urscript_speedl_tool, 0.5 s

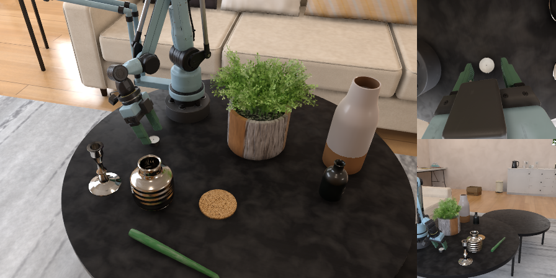R -178 699 877, 38 91 -14, -35 0 -94, 64. Camera 1159, 0 63 77, 100 0 0

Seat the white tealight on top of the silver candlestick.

speedl(in_tool([-0.008, 0.000, 0.034, 0.00, 0.00, 0.00]), a=5)
rq_move(236)
